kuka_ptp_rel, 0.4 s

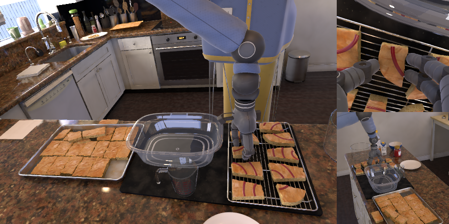R joints 108 -1 -122 102 -55 12 -19, 651 168 46, 0 1 -100, -87 -50 0, 42, tips 0 -33 176, 15 32 178, -15 31 178. Torso joints 785. Base. Camera 1229 297 615, -67 -49 -55, -50 85 -15

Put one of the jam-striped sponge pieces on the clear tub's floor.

PTP_REL {A1 2.95, A2 2.37, A3 3.37, A4 2.61, A5 -2.15, A6 0.82, A7 5.69}
GRIP(26.8)
